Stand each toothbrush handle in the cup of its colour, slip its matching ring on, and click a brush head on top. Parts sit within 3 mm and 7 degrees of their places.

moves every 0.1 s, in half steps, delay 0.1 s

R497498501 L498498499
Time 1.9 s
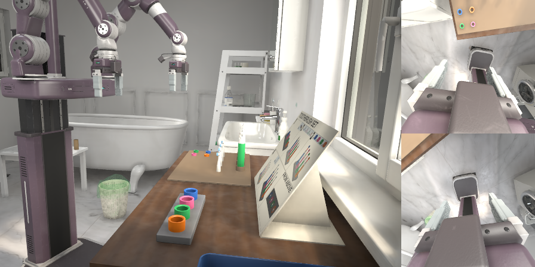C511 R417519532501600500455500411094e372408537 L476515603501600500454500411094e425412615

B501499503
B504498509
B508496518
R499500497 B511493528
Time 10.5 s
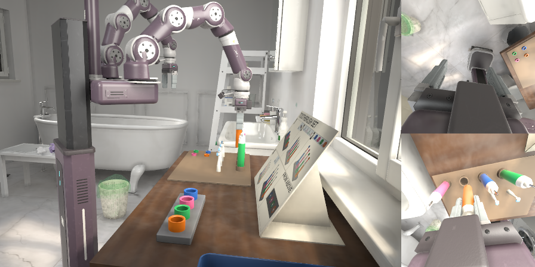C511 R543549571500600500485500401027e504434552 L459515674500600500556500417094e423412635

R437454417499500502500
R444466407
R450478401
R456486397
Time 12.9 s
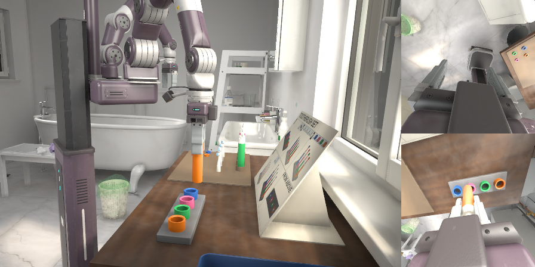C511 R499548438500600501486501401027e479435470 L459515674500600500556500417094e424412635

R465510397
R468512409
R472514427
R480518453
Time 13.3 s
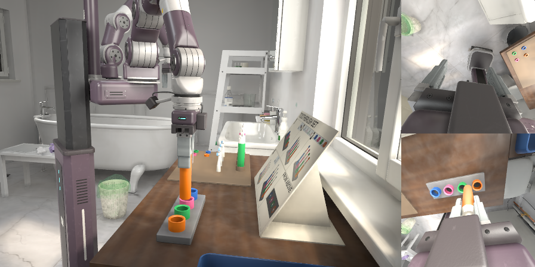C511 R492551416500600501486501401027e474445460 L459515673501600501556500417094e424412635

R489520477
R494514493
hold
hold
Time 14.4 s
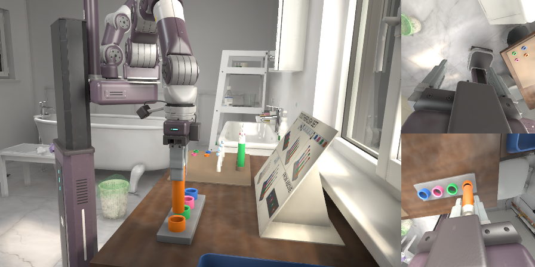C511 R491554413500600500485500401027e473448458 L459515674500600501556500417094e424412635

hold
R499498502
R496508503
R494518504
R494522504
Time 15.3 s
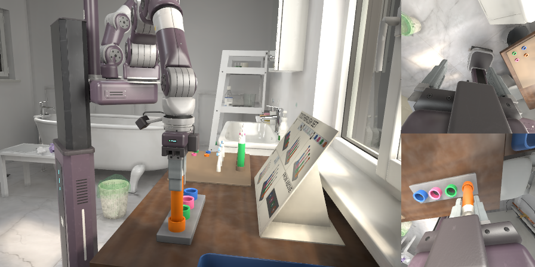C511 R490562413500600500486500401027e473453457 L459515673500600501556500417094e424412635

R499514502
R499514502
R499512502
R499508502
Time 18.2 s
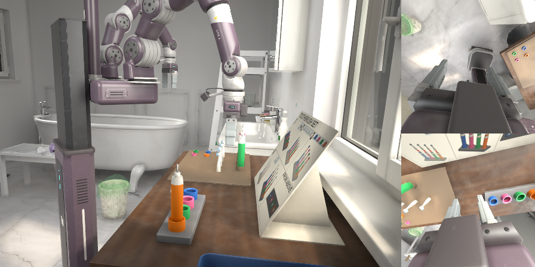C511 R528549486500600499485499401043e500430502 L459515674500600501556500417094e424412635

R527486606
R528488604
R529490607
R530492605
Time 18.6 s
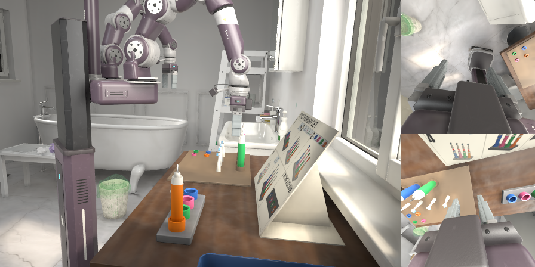C511 R536546511499600500485499401043e503428516 L459515674500600501556500417094e424412635

R531494608
R529496602
R524502589501500498500
R519506573
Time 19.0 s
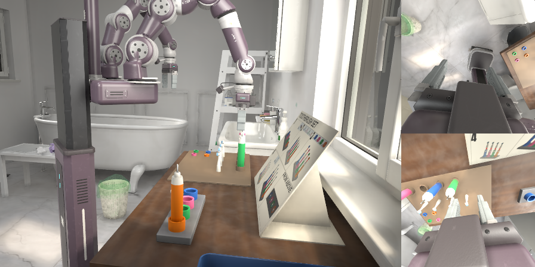C511 R542546531500600500485500401043e506430530 L459515674500600501556500417094e424412635

R512512545
R504516520
R502512505
hold
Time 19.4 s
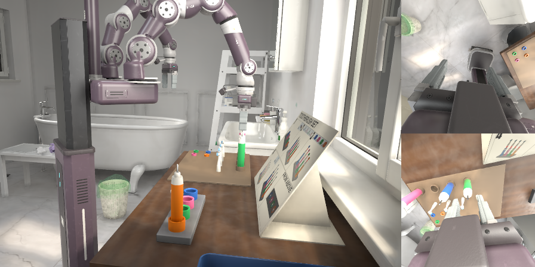C511 R545549540500600500485500401043e508433534 L459515674500600501555500417094e423412635

hold
hold
R498522499
R496548498
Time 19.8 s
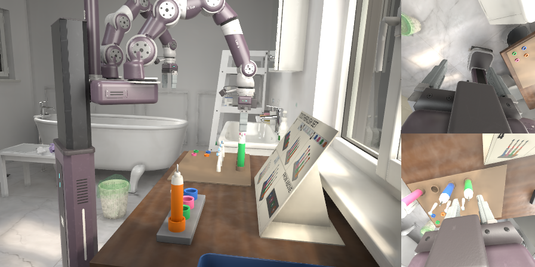C511 R545551540500600500485500401043e509434534 L459515674501600501556500417094e423412635

R496568498
R498574499500498500500
R498564499
R498546499
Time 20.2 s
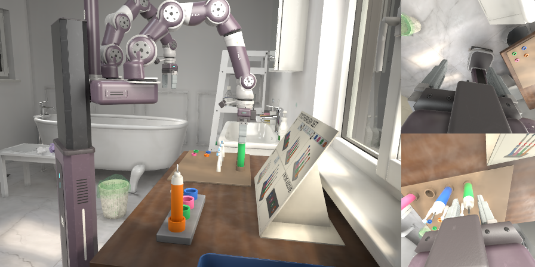C511 R545564539499600500486500401043e515446535 L459515674500600501556500417094e423412635

R496524498
hold
hold
hold
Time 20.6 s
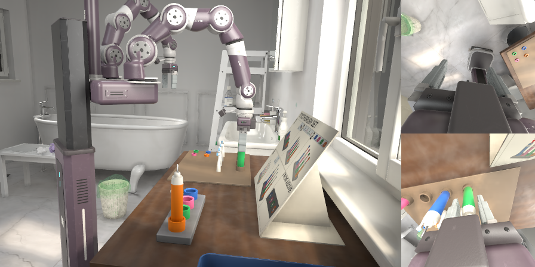C511 R545569539500600500486500401043e516448535 L459515674501600501556500417094e423412635

R497498501500500500479
hold
hold
hold
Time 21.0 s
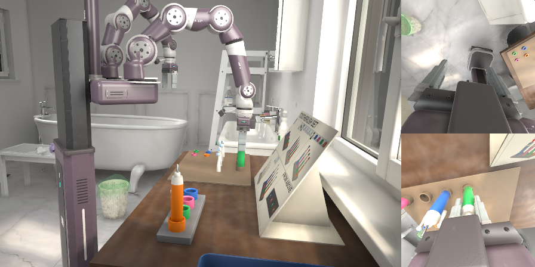C511 R545569540500600500486500401027e516448535 L459515674500600501556500417094e423412635

hold
R498498499500500500493
R498498499500500500504
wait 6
R497498496
hold
hold
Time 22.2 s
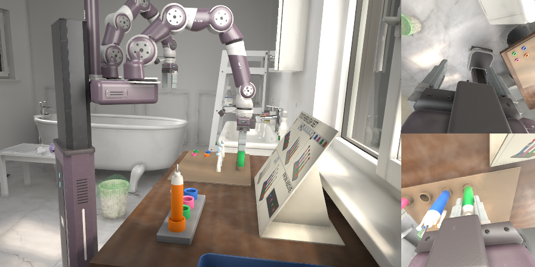C511 R545569539500600500486500401027e516448535 L459515674500600501556500417094e423412635

hold
R498476499
R497454496
R492448485
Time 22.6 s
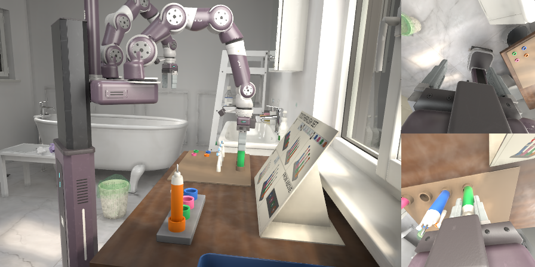C511 R545564539500600500486500401027e514444534 L459515674500600501556500417094e423412635

R484454468
R473462441
R462470418
R454478405
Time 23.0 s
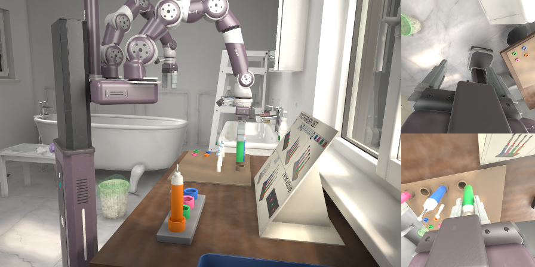C511 R539556527500600500486500401027e509436526 L459515674500600500555500417094e423412635

R453480398e483472432 Le502502501
R451482397
R449484396
R449484396
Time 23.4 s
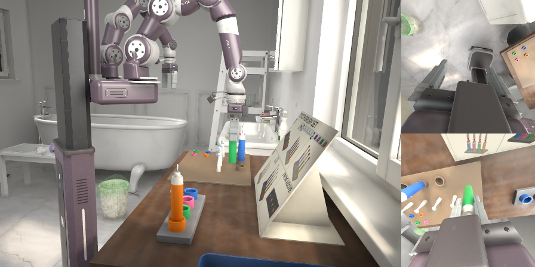C511 R529553506500600501486501401027e504431511 L459515674500600500556500417094e423412635

R451484397
R450486399
R451488397500500500500
R449490396
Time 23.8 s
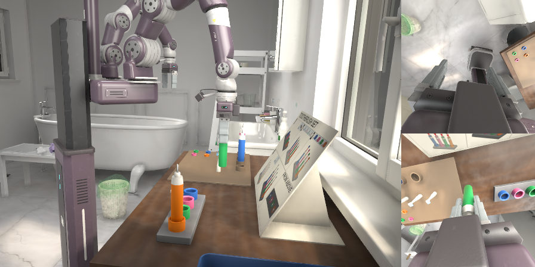C511 R518550484500600501486501401027e496428496 L459515674500600500556500417094e424412635

R449492396
R451496397
R450498395
R452500395
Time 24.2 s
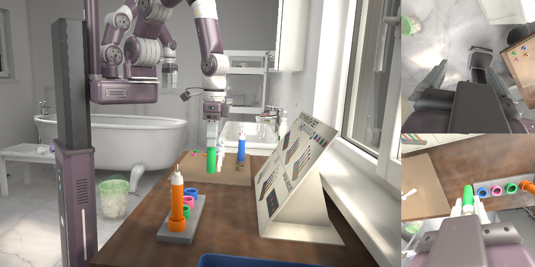C511 R508549461500600501486501401027e487429483 L459515674500600500556500417094e424412635

R452502395
R452506395
R450512399
R458516411
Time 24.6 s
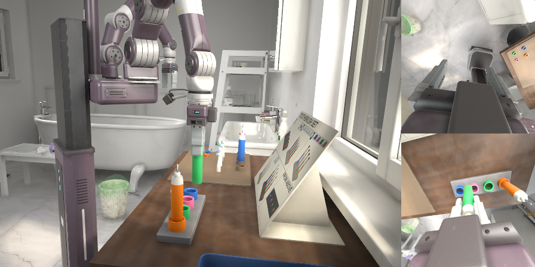C511 R498550442500600501486501401027e479435471 L459515674500600500556500417094e424412635

R464518426
R478520454
R490522480
R496512494
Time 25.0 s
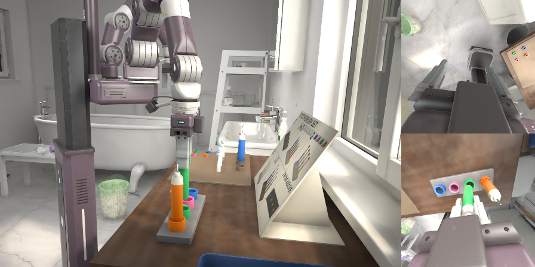C511 R492555429500600501486501401027e476441464 L459515673501600501556500417094e424412635

hold
hold
hold
R500510500
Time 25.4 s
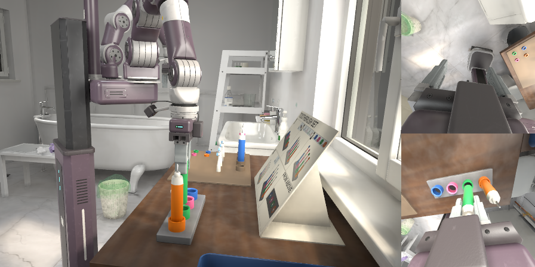C511 R492556429499600500486500401027e476442464 L459515674500600501556500417094e424412635

R500522500
R499522502
R499518502
R499518502
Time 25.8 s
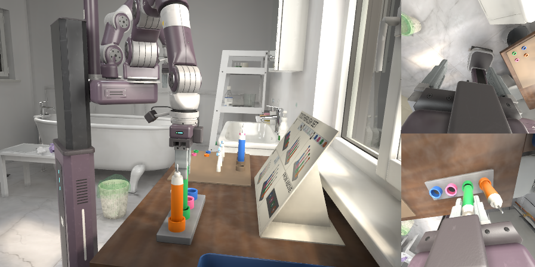C511 R492560428499600500486500401027e476445462 L459515673500600501556500417094e424412635

R497518501
R497518501
R497516501
hold
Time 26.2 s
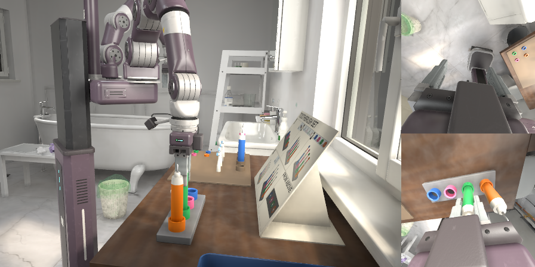C511 R492565428500600500486500401027e477449461 L459515674500600501556500417094e424412635

hold
hold
hold
hold
R499496502
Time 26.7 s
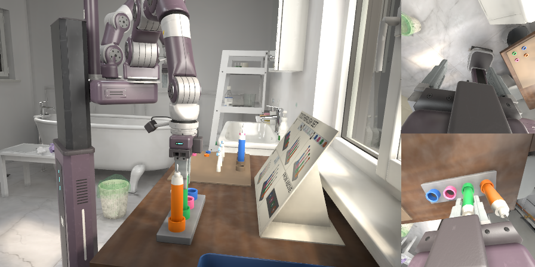C511 R492566428500600500486500401027e477449461 L459515674500600501556500417094e424412635

hold
hold
hold
R497498501500500500516
hold
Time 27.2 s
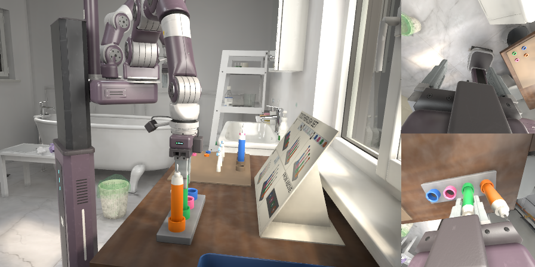C511 R492565428499600500486500401030e477449461 L459515674500600501556500417094e424412635

hold
R499498502
R512494503
R532488502
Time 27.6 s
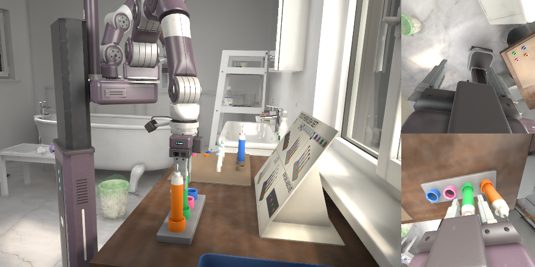C511 R494565429499600500486500401043e478449461 L459515673501600501556500417094e424412635

R551480513
R561476535
R560474564
R552472587
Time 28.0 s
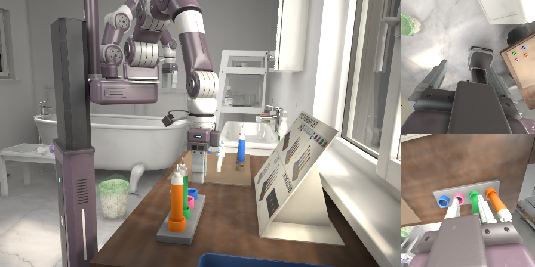C511 R507560438499600500486500401043e485445467 L459515673500600501556500417094e424412635

R543472600
R534474605
R529476607
R527476606
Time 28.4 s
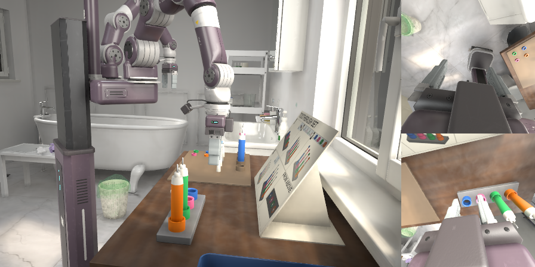C511 R515555460499600499486499401043e492437480 L459515674500600501556500417094e424412635

R526476608
R523476610
R524476609
R524476609
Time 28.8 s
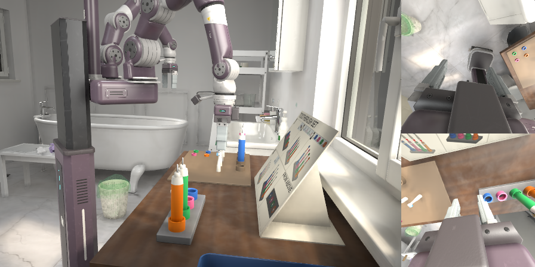C511 R521551480500600499486499401043e497430495 L459515674500600501556500417094e424412635

R526476609
R526476608
R526478609
R525480607
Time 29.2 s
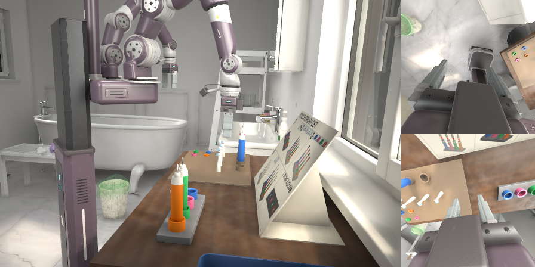C511 R528545507500600500486499401043e499426511 L459515674500600501556500417094e424412635

R526480608500500500500
R527482606
R528484609
R530486609
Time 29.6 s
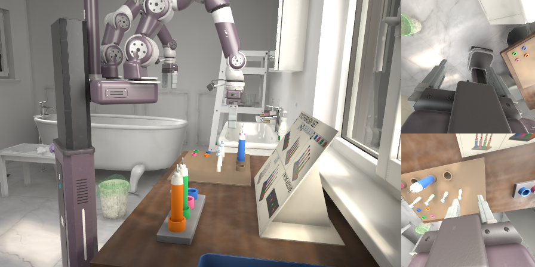C511 R535542530500600499486499401043e501424526 L459515674500600501556500417094e424412635

R530488609
R530492609
R528494609
R528496609
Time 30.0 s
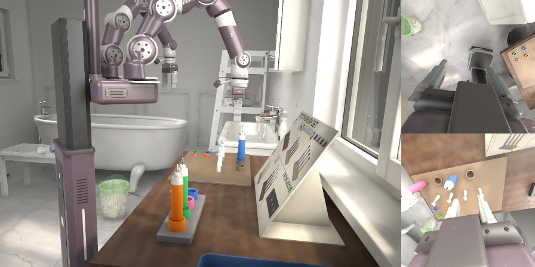C511 R541540551500600499486499401043e502427540 L459515674500600501556500417094e423412635

R529500607
R528502609
R528506609
R530512609
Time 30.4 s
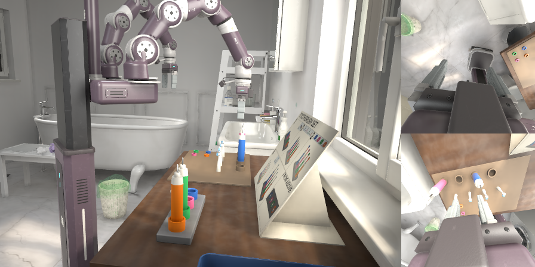C511 R547541574499600499486499401043e505434553 L459515674500600501556500417094e423412635

R527518601
R521522592
R515524567
R509526537
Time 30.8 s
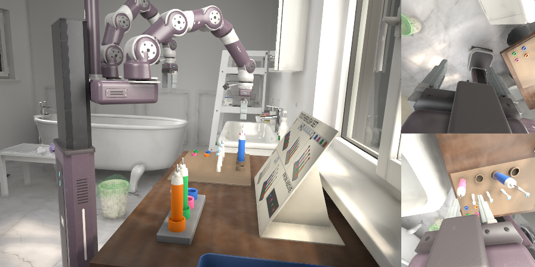C511 R552546593499600499486499401043e508445564 L459515674500600501555500417094e423412635

R502520514
R501508503
hold
hold
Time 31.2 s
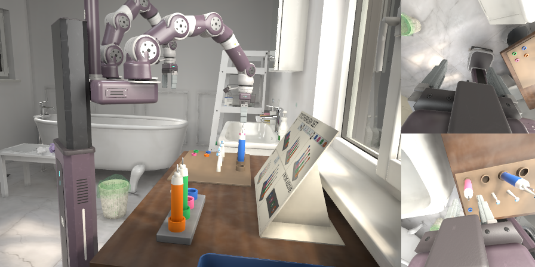C511 R553548596500600500486500401043e508448565 L459515674500600500556500417094e423412635

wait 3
R497500496
hold
hold
R499498497
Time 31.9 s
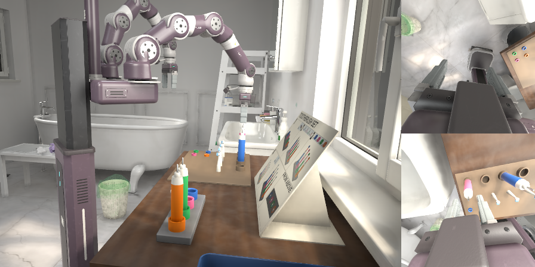C511 R553548595500600500486500401043e508448565 L459515674500600500556500417094e423412635

hold
R499502497
R498522499
R498544499
R498566499
R499576497
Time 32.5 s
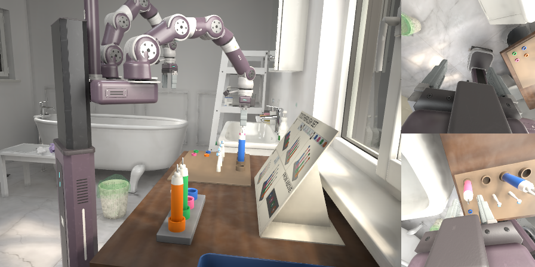C511 R553558595499600500486500401043e510454566 L459515674501600500556500417094e423412635

R499564497
R499544497
R498522499
hold
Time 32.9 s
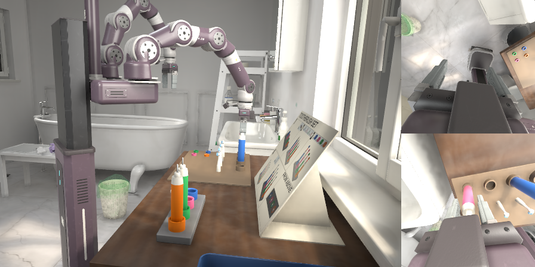C511 R553568595499600500486500401043e512463567 L459515674501600501556500417094e423412635

hold
hold
R499498497500500500479
hold
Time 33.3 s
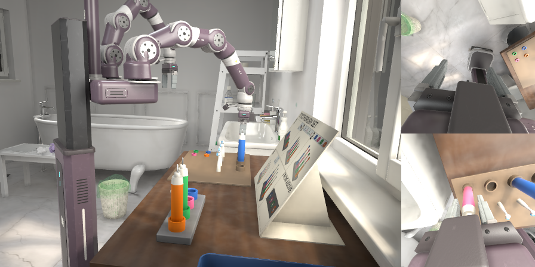C511 R553568595500600500486500401027e512463567 L459515674500600500556500417094e423412635

hold
hold
R498498499501500498493
R498498499500500500504
R498498499500500500500
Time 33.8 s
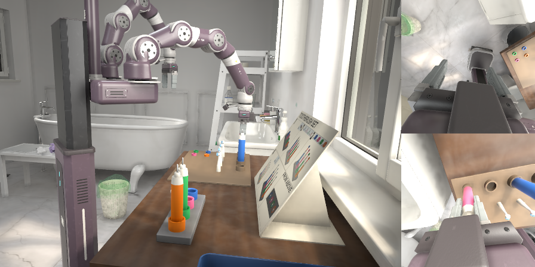C511 R553568595500600500486500401027e512462567 L459515674500600500556500417094e423412635

hold
hold
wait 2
R498476499
R497450496
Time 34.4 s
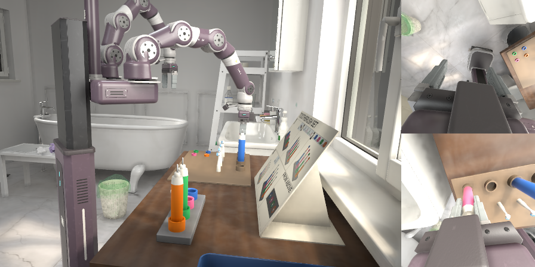C511 R553568595500600500486500401027e512461567 L459515674500600500556500417094e423412635

R489432486
R479426470
R467428449
R456434430
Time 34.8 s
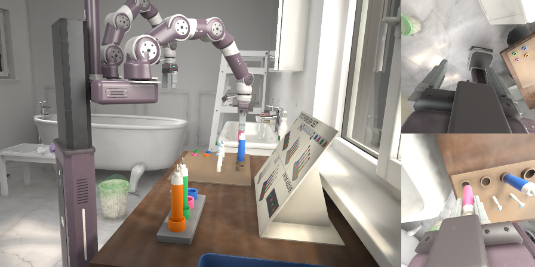C511 R549552589501600501486501401027e508445562 L459515674500600500556500417094e423412635

R451444417
R448452409
R447464406
R449470403
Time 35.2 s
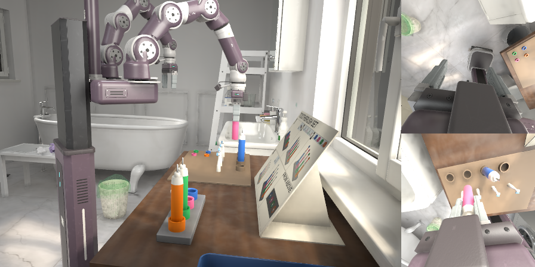C511 R538542571501600501486501401027e500430551 L459515674500600500556500417094e423412635

R451478402
R453484398
R455490395
R456494393
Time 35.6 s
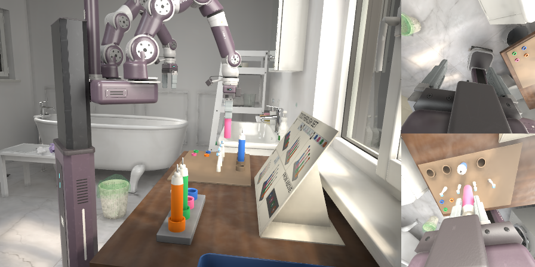C511 R528539550500600501486501401027e495421539 L459515674500600500556500417094e423412635

R457498394
R461502395
R462506393
R465508393
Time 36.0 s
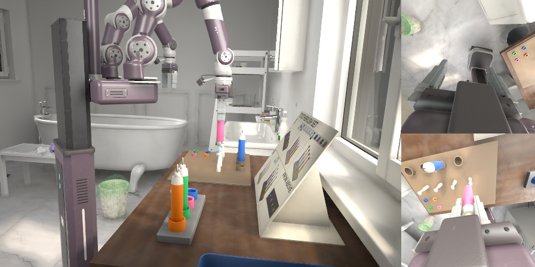C511 R521539530500600501486501401027e492419526 L459515674500600500556500417094e423412635

R466510393
R466510395
R466512393500502500500
R466514393
